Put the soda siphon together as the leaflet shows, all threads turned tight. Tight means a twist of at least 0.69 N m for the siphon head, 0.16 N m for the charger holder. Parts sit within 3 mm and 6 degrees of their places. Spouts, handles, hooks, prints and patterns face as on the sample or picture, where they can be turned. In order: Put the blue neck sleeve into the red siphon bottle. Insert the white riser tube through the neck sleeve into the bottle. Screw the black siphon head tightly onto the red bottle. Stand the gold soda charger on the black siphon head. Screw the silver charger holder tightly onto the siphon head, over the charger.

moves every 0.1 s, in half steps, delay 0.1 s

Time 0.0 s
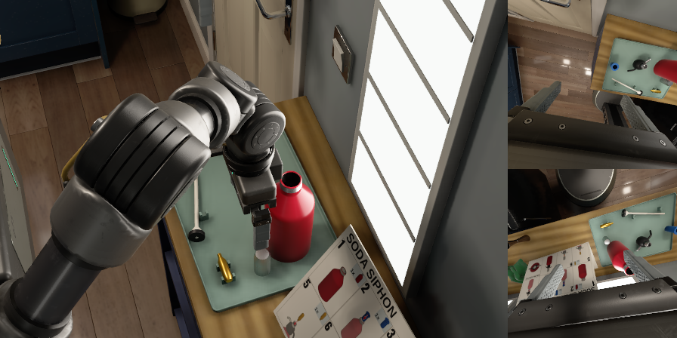C553 R496763428500600500471500596110e472660374 L472759537500600500529500404110e410677542

hold
B500500494
B500500479
R501500497 L501500497 B500500460
L504498494 B500500446
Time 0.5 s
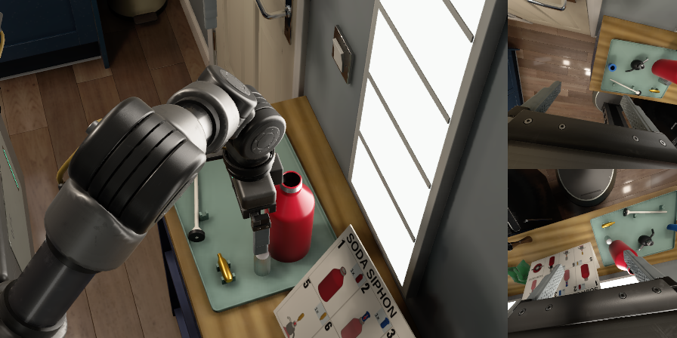C553 R496763424500600500474500597110e471660372 L476759535500600500526500403110e413677542

B500500441
R500500496 B500500447
B500500462
B500500481
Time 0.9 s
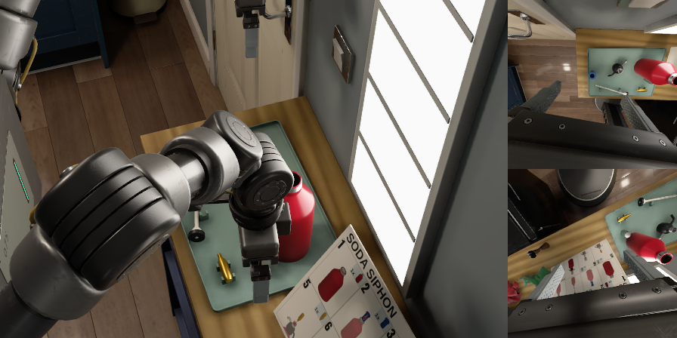C553 R498763405500600500490500599110e465660359 L496758517500600500510500401110e434676535

L496502506
R498500505 L496502506
L499500503
hold
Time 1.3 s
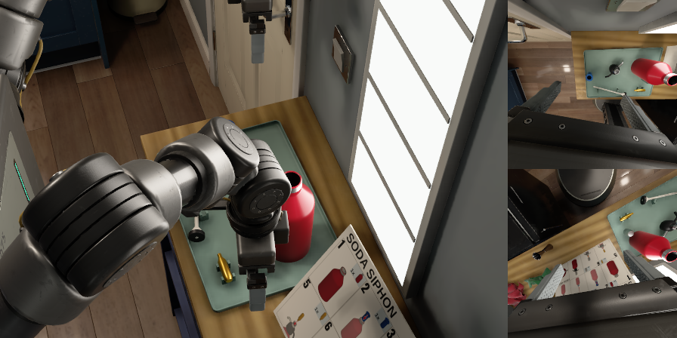C553 R498763404500600500492500600110e463660356 L497759516500600500508500400110e438677533

R501500497
hold
hold
L490500508
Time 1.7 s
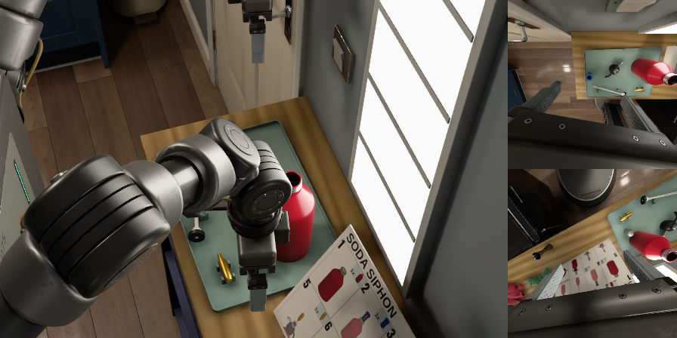C553 R498763404500600500492500600110e463660356 L498758516500600500508500400110e438676533

L478498515
L456494530
L433492545
L415492558e412494538
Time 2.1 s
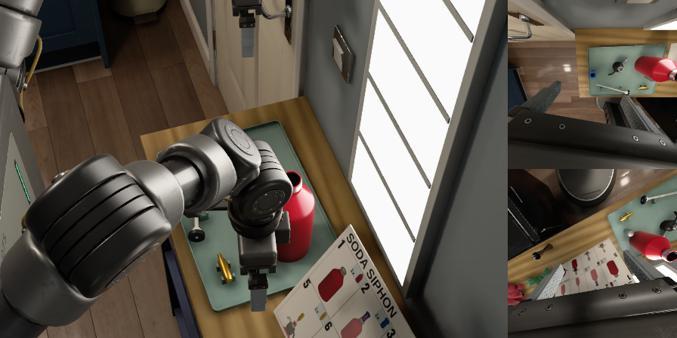C553 R498763404500600500492500600110e463660356 L492758520500600500508500400110e434677536

L405492566e399484528
L403490567e394482519
L401490566501500502460e395488516
L401492566501500502460e396490508
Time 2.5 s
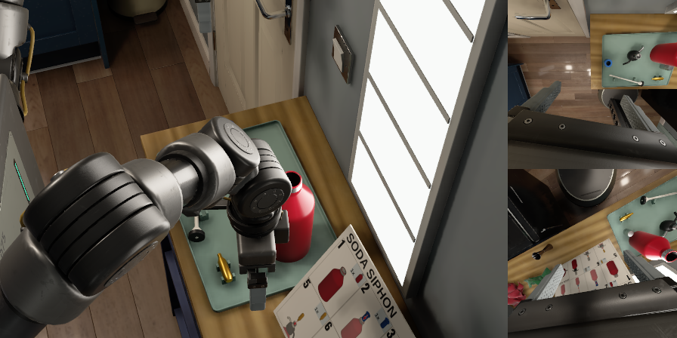C553 R498763404500600500491500600110e463660356 L473756533500600500508500400110e414675543

L400496564500500500460e396490501
L405506555496500495460e391506507
L413516542489500489463e388536521
L441532514480502482500
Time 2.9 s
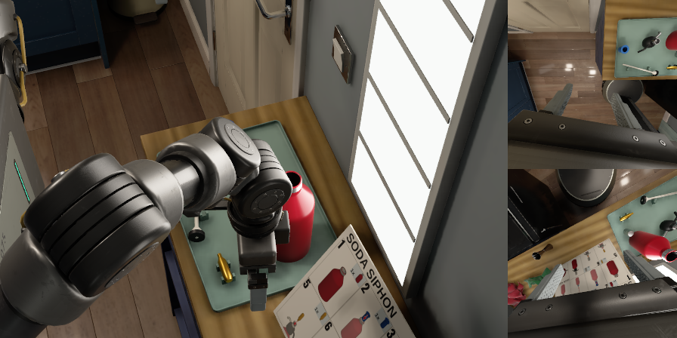C553 R498763404500600500492500600110e463660356 L454756545503600497508497400070e392675545

L468540489471504475500
L499548464465506469500e420628554
L527554441460508462500e435636548
L549558421464510460500
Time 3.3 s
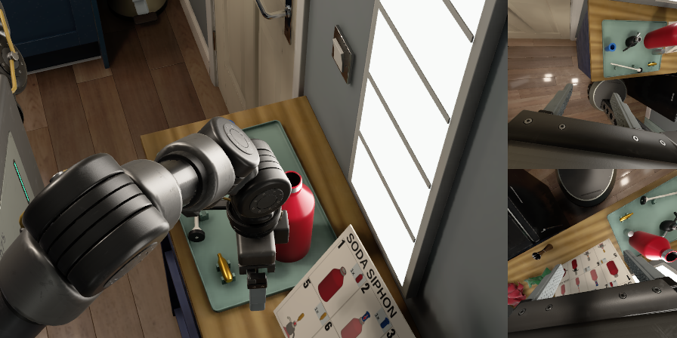C553 R498763404500600500491500600110e463660356 L448765542522595476502475403069e372694554

L562558415470510466500
L565558411483510479500
L564560416496508491500
L561562419508508499500
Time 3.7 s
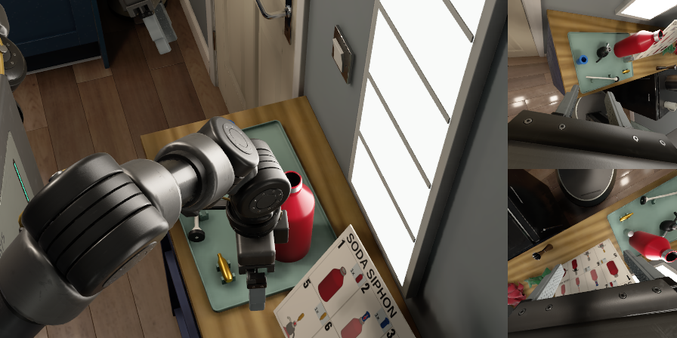C553 R498763404500600500492500600110e463660356 L460777525537583458489459409048e370714561

L562566421515508505500
L555562430518508508500
L546552446517506511500e647616500
L539542457517506511500e629574485
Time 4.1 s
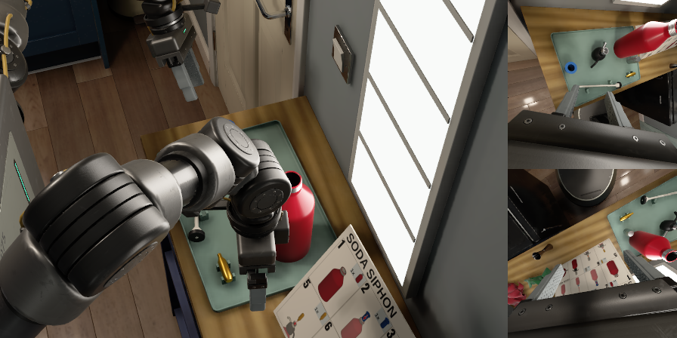C553 R498763404500600500492500600110e463660356 L472790510531588464485467407048e397735567

L536540461519506510500e618532479
L534546470520508514500e607496477
L535550480521508516500e603472474
L533552496524506519500e597466469
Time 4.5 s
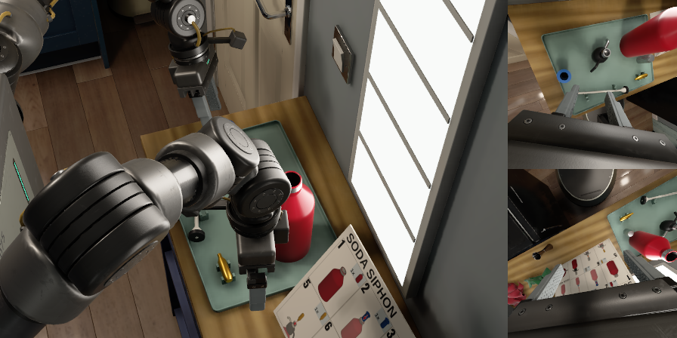C553 R498763404500600500492500600110e463660356 L479799503522594474482478404048e421744564

L527552522527508522500e589458468
L518550547531508525500e571452469
L506538562527508522500e545454478
L497524559521506516500e523464487
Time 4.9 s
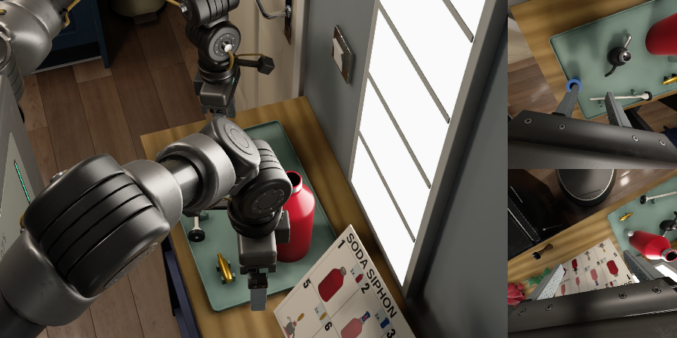C553 R498763404500600500492500600110e463660356 L485810508506600492479494402048e439735557

L496508540512504510500e509476496
L496504519e504488499
L498500505503500501500
hold
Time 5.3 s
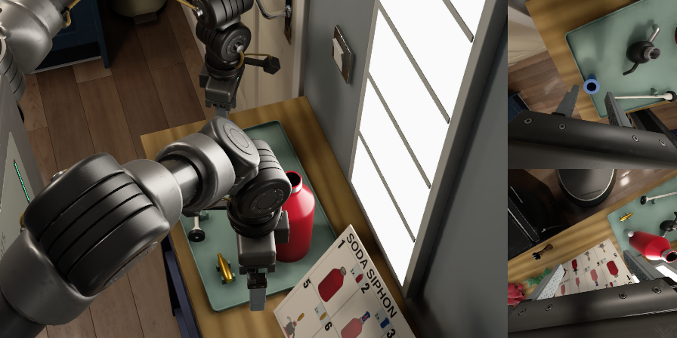C553 R498763404500600500492500600110e463661356 L484811515500600500477500403048e442730555

hold
hold
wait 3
L500504500
L498510501e501496497
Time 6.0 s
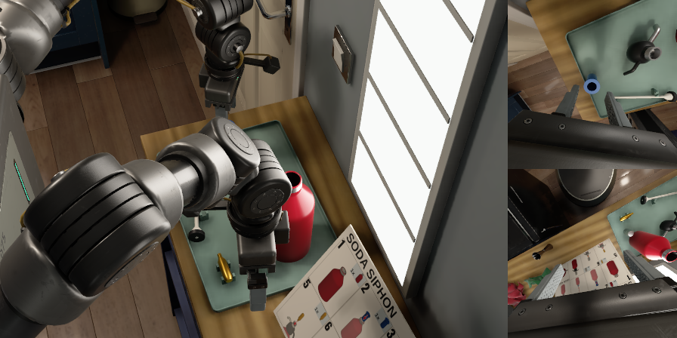C553 R498763404500600500492500600110e463660356 L484811515500600500477500403048e442730555

L498520501e503492497
L498526501e506492493
L500530500e507496495
L497530499e504500499
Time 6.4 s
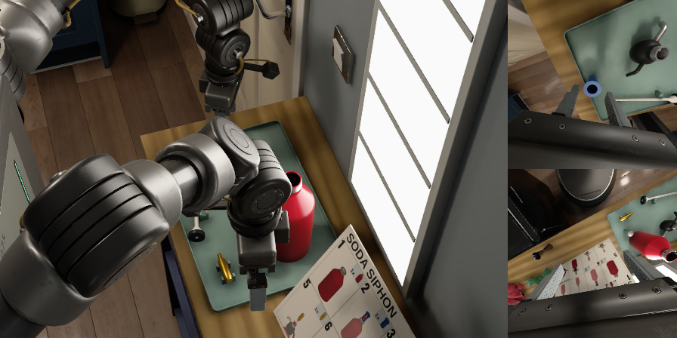C553 R498763404500600500492500600110e463661356 L484816515500600500477500403048e442729555

L500522500e504502499
L500514500e505498496
hold
L499500498500500500485
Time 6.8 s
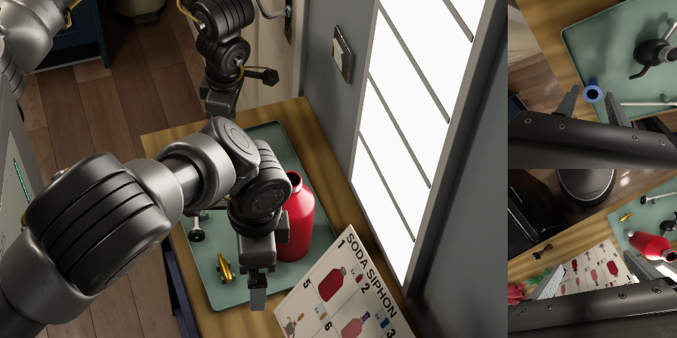C553 R498763404500600500492500600110e463660356 L484820516500600500477500403048e443729554

hold
L498498501
L498498501500500500497
hold
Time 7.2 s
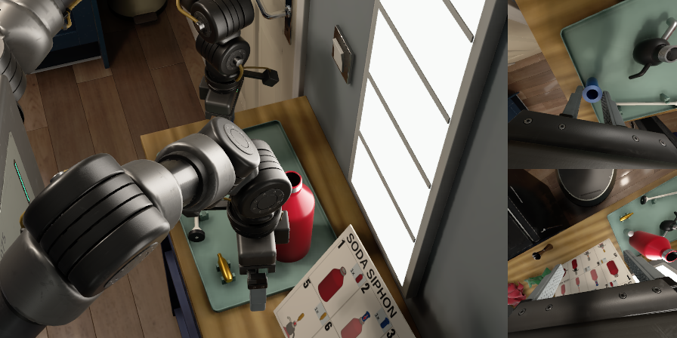C553 R498763404500600500492500600110e463660356 L484820515500600500477500403034e444728554

hold
L500500500500500500496
L500500500500500500508
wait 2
L501490491
L504478481500502500500e512478491
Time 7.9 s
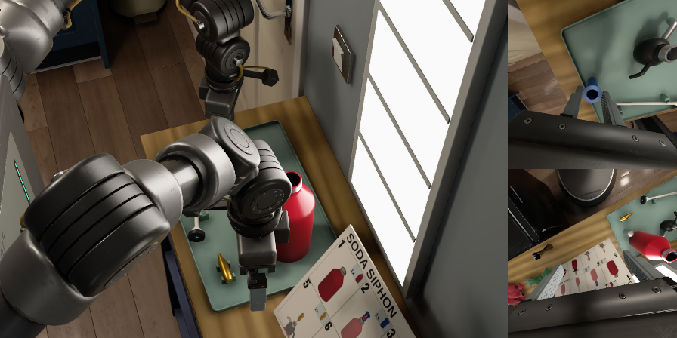C553 R498763404500600500492500600110e463660356 L484820515500600500477500403034e443728554

L511456466500506500500e523456481
L516438451500508500500e533438468
L521422436500510500500e539424457
L524412429500510500500e541424450
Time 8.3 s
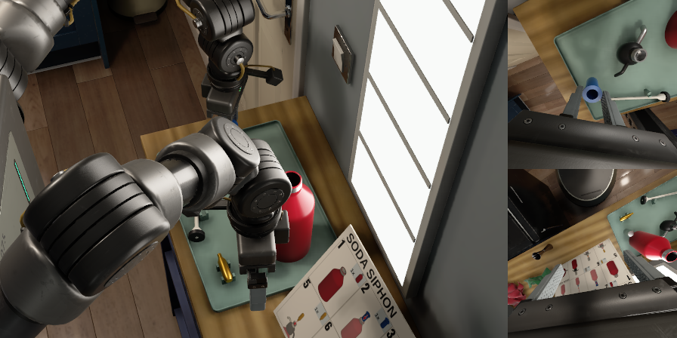C553 R498763404500600500492500600110e463661356 L486810508500600500474500404034e447721551

L530408427501512502500e540416442
L534410427501512502500e537418439
L539410427500512500500e533426436
L541412427498512501500e528426432
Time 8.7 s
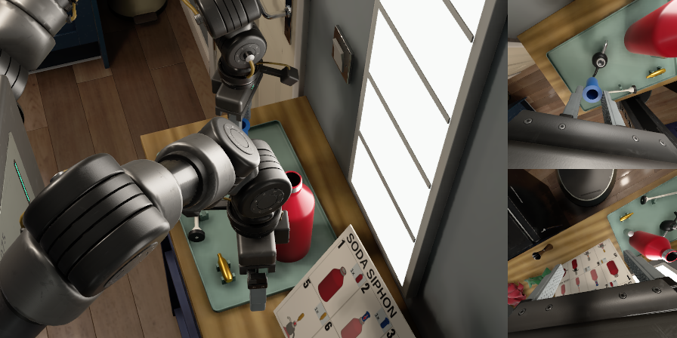C553 R498763404500600500492500600110e463660356 L492792493500600500466500406034e455704539

L541414427498512501500e521422426
L542418426500512500500e521432421
L547424420500512500500e525446420
L550434417500510500500
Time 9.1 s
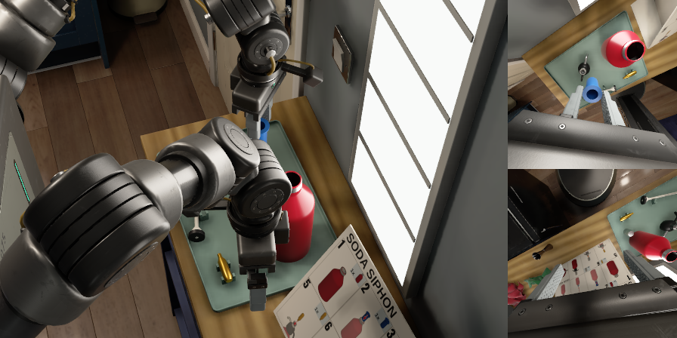C553 R498763404500600500492500600110e463660356 L501775478500600500458500409034e460690525

L549454419500508500500
L546474425499506498500
L536492442
L524502461
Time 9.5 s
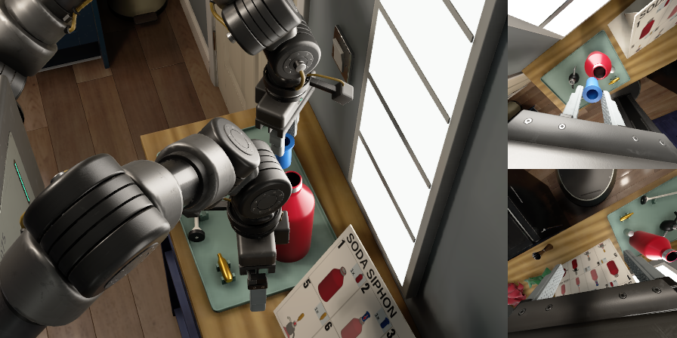C553 R498763404500600500492500600110e463660356 L510766462500600500453500412034e467684507

L512504481500500500500
hold
hold
hold
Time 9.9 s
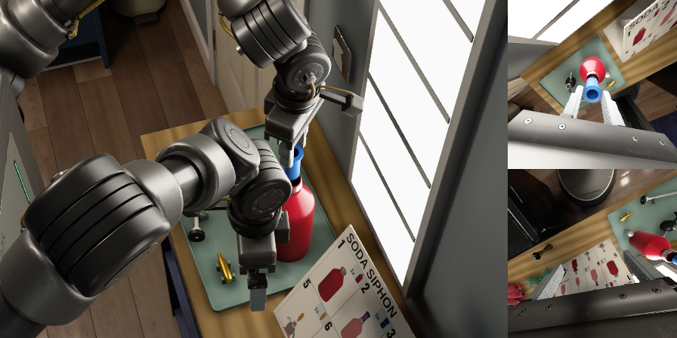C553 R498763404500600500492500600110e463660356 L513767459500600500453500412034e470684502

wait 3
L499502498
L499504498
L499510498
L500516500498500501500
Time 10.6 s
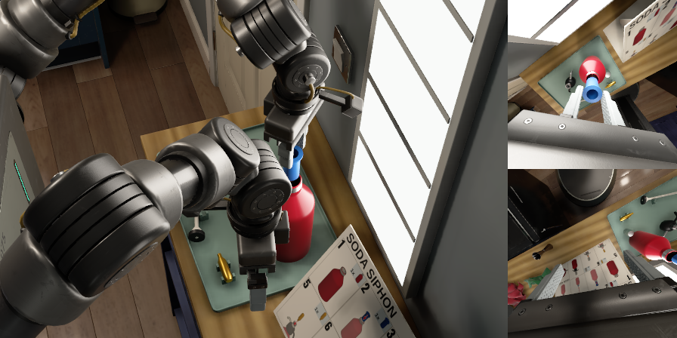C553 R498763404500600500492500600110e463660356 L513767458500600500453500412034e470685502

L502524499
L502532499
L500542500e510518503
L498546501
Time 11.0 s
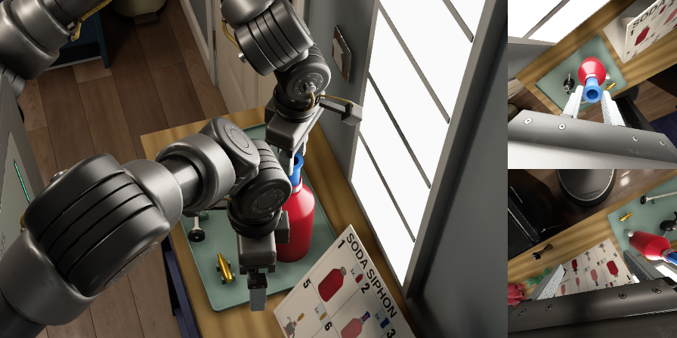C553 R498763404500600500492500600110e463660356 L513773458499600499453499412034e472687503

L499546498
L500542500
L500532500
L500520500
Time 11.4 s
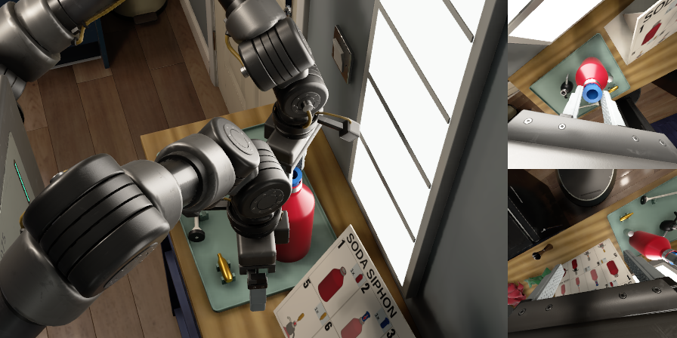C553 R498763404500600500492500600110e463660356 L513782458499600499453499412034e474692503

L500510500
L498504501500500500513
hold
hold
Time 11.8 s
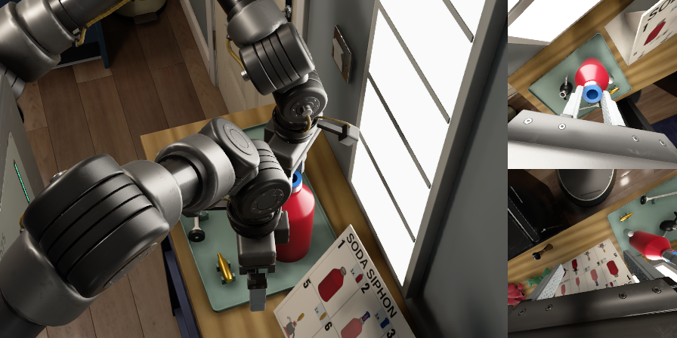C553 R498763404500600500492500600110e463660356 L513784458500600499453499412034e475694504

L500502500
hold
hold
hold
hold
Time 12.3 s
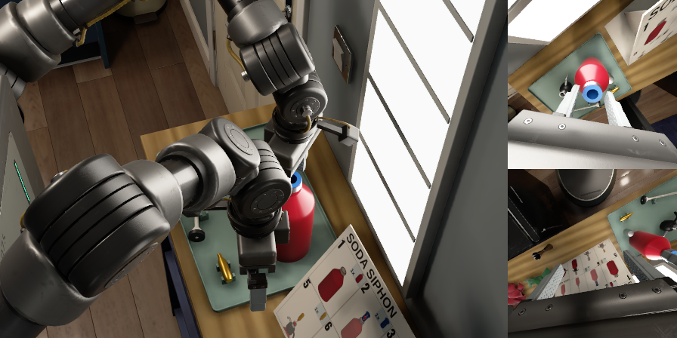C553 R498763404500600500492500600110e463661356 L513784458499600499453499412047e475694504

hold
L491496504
L478492509
L456494513502504499500
L435506516502512499500
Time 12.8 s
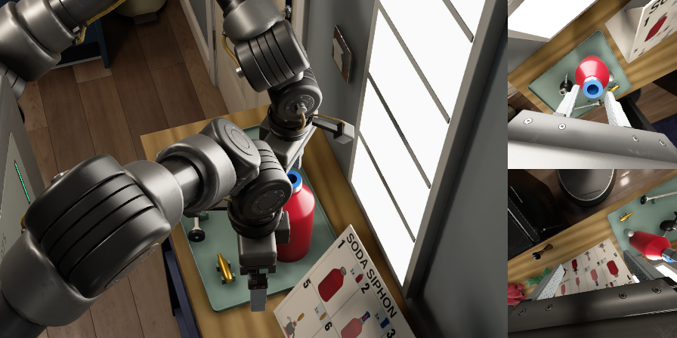C553 R498763404500600500492500600110e463660356 L510783459499600499453499412047e474694505

L418528514503526503500e487500528
L414552509507542506492
L417574502510558509500
L423590495511568511500
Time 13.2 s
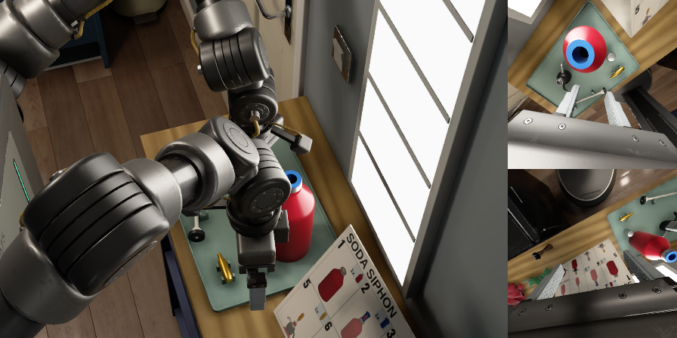C553 R498763404500600500492500600110e463660356 L494790462498600503435501424045e472694511

L428598491511574513500
L432596490510574515500e545556444
L434590489510568515500e543558434
L438580489508560514500e537560441
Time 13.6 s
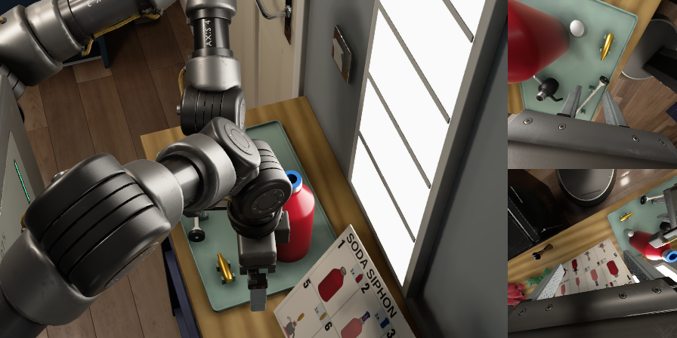C553 R498763404500600500492500600110e463660356 L479810460493599513406498466039e480704503

L449562489504546511500e527552453
L463544493503530507500
L480522497501514504500
hold
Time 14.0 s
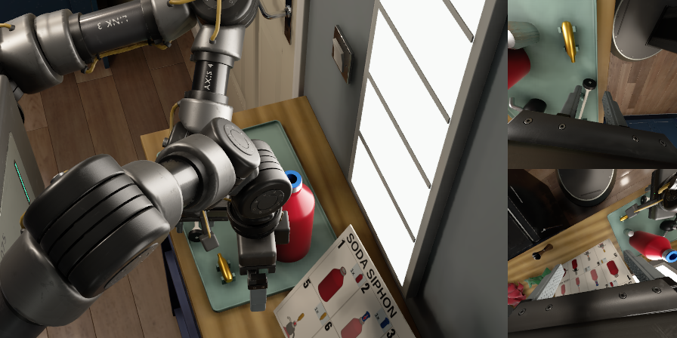C553 R498763404500600500492500600110e463661356 L470821458491598519401492494039e486715492

L500500500500500500500
hold
hold
L500500500
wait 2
L498504501
L500510500
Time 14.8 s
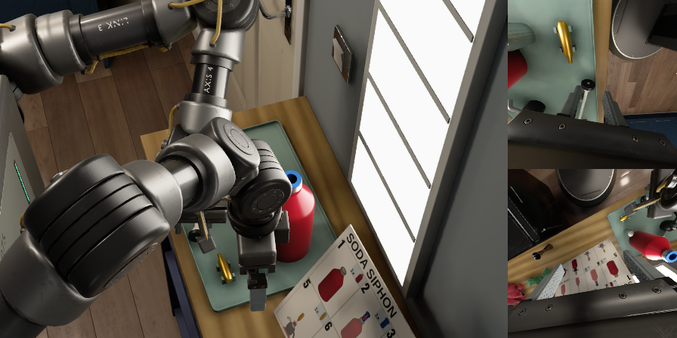C553 R498763404500600500492500600110e463661356 L470822458491598519401491495039e486716491

L500520500
L500528500
L500534500
L499534498
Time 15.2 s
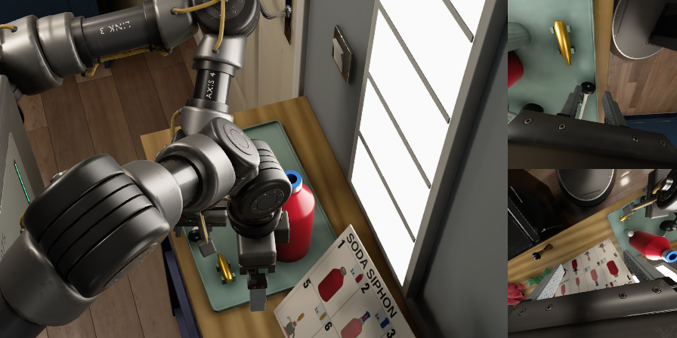C553 R498763404500600500492500600110e463661356 L470825458490598519401491494039e487719491

L498526501
L498520501
L500508500
L499502498500500500488
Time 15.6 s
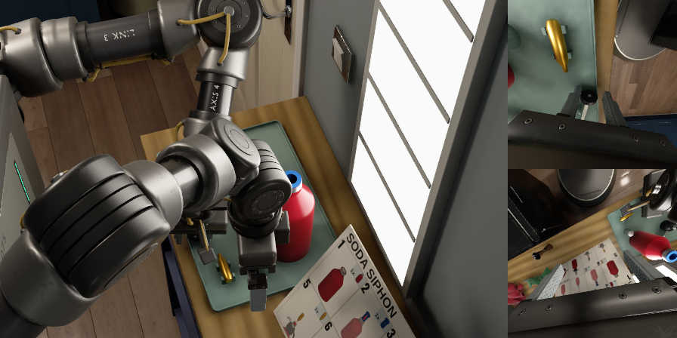C553 R498763404500600500492500600110e463661356 L470831458490598519401491495039e488724490

hold
L497498499
L493500498501500502496
hold
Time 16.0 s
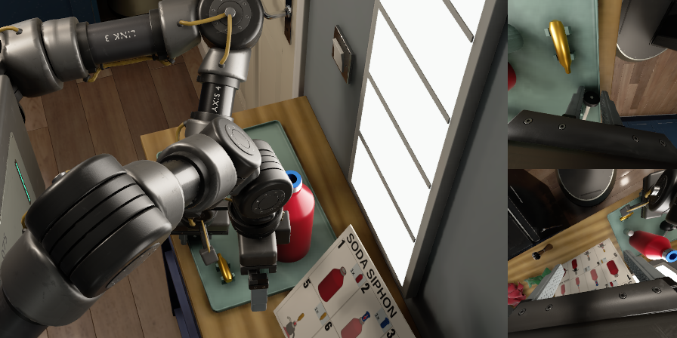C553 R498763404500600500492500600110e463661356 L470831458491598519400492495029e488724490

hold
hold
hold
hold
L494492500
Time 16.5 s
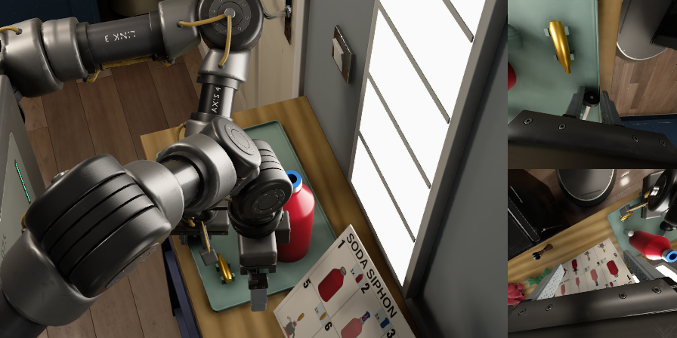C553 R498763404500600500492500600110e463661356 L470831458491598520400492495029e488724490

L496484501
L506462504498500501500
L516442509
L527418515e477420524
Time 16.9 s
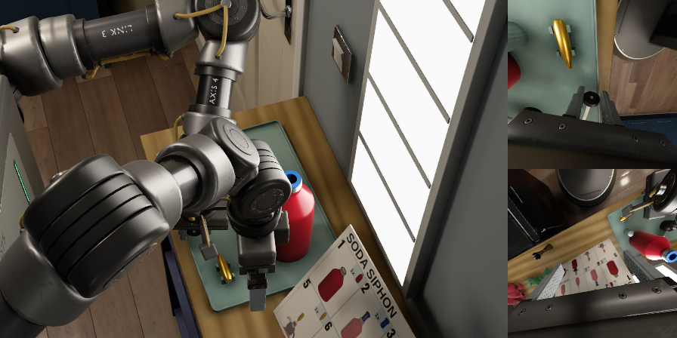C553 R498763404500600500491500600110e463661356 L471826459490598519401491495029e488722491

L534402517
L541390517497500499500
L544388515493498498500
L545390511481496494500
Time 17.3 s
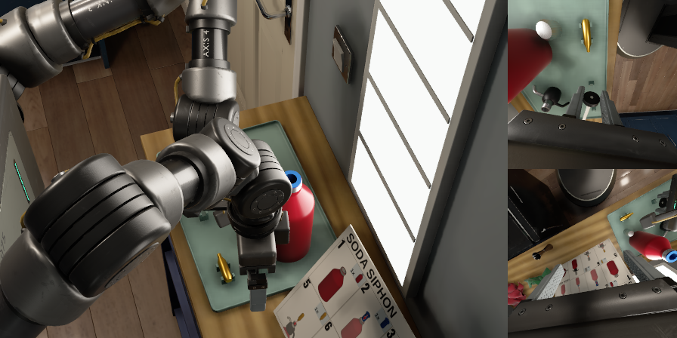C553 R498763404500600500492500600110e463660356 L478806462491598518400492495029e482704498

L547390506466494489500e423438602
L548390501451490484500e406462630
L550386496437488481500e393494647
L551386493430486479500e391526646
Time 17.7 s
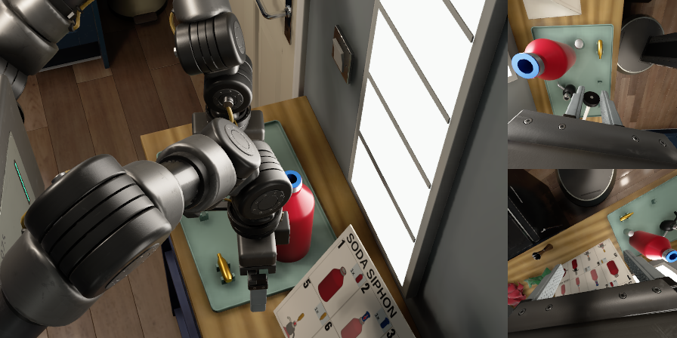C553 R498763404500600500492500600110e463660356 L488783463499600491400498491029e467692518

L551384493426486481500e396546632
L552382491425486482500e407560610
L554380490425488482500e422568587
L556380489423488484500e436572569
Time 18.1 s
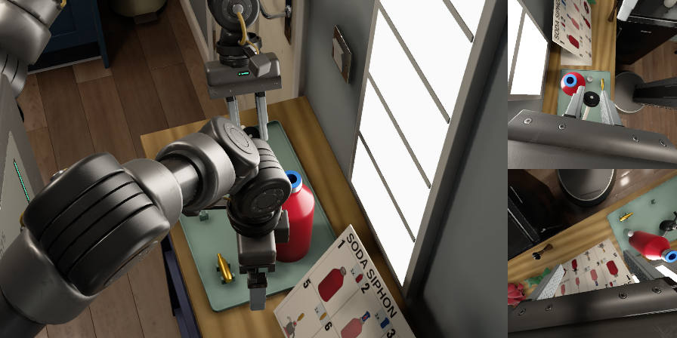C553 R498763404500600500492500600110e463660356 L498759461514582444402504481029e446699544

L556382489424490486500
L554400486430492486500
L551422483437494487500
L538454481454494492500
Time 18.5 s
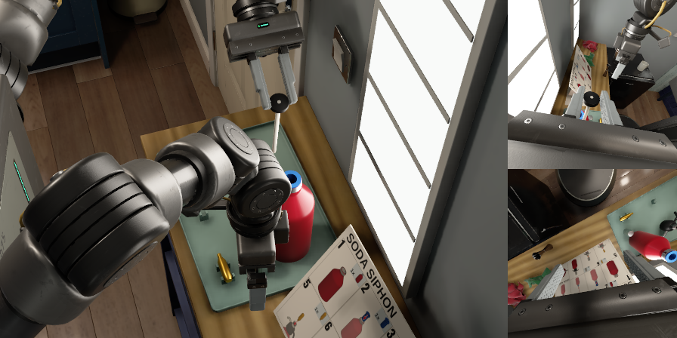C553 R498763404500600500492500600110e463660356 L509737459525544414404503473029e437712555

L524478484471496496500
L511494489485498499500
L504500494
hold
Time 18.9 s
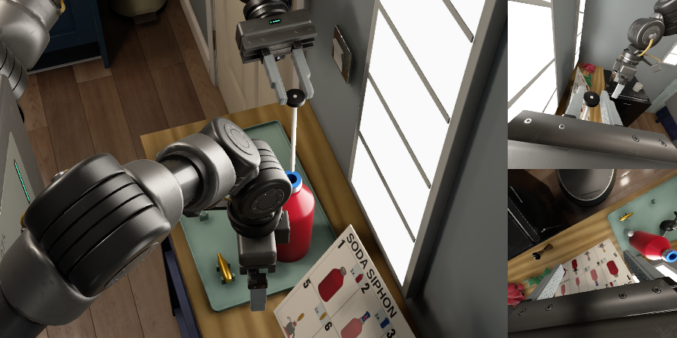C553 R498763404500600500492500600110e463660356 L513732457528527408404500471029e437720556

L499502498500500500500
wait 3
L501500497
L500502496498500501500
L500506496
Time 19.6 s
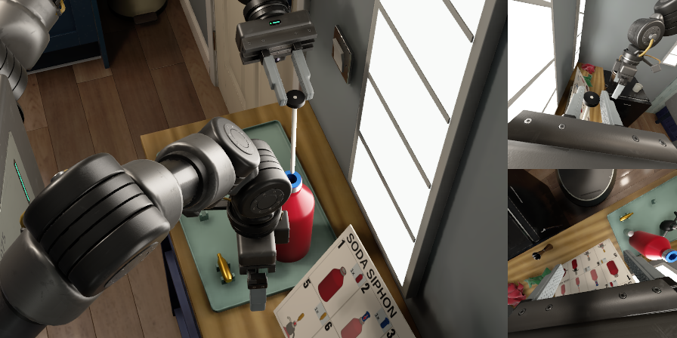C553 R498763404500600500492500600110e463660356 L513733457528527408404500471029e438720556

L500512496499500503500
L499526498
L500542500
L500564500e503522501
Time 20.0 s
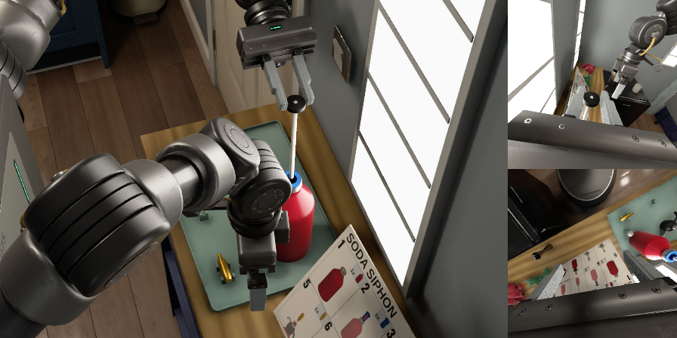C553 R498763404500600500492500600110e463660356 L513735456528526408404498471029e438722556

L500582500e504526500
L500596500e506534500
L500602500
L500604500
